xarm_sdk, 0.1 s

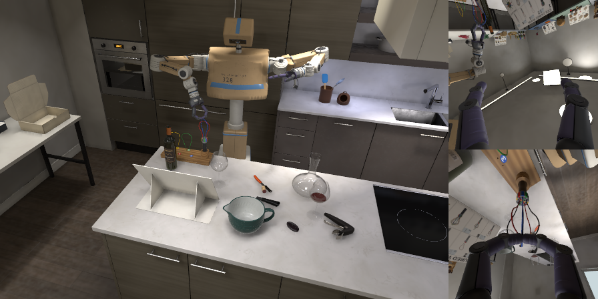R 379 -199 295, 36 36 -86, -67 74 2, 0, tips 0 -8 130, 0 5 131. L 329 247 559, 57 -82 -7, 81 55 20, 126, tips 0 75 146, 0 -74 147. Base. Camera 2128 49 1190, -84 -5 -53, -7 100 2
right.set_servo_cartesian([379.0, -198.8, 295.2, 178.5, 30.5, -138.3])
right.set_gripper_position(0)
right.move_thumb(0.0, -7.7, 130.3)
right.move_index(0.0, 5.1, 131.1)
left.set_servo_cartesian([328.8, 246.9, 559.0, 109.7, 77.9, 53.9])
left.set_gripper_position(850)
left.move_thumb(0.0, 74.6, 146.0)
left.move_index(0.0, -74.1, 146.5)
base.move(0.0, 0.0, 0.0)

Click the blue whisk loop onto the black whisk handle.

right.set_servo_cartesian([379.3, -199.2, 289.2, 178.5, 30.5, -138.3])
right.move_thumb(0.0, -1.6, 126.3)
right.move_index(0.0, -5.8, 124.1)
left.set_servo_cartesian([328.3, 247.1, 559.1, 109.7, 77.9, 53.9])
base.move(0.1, 0.1, 0.0)
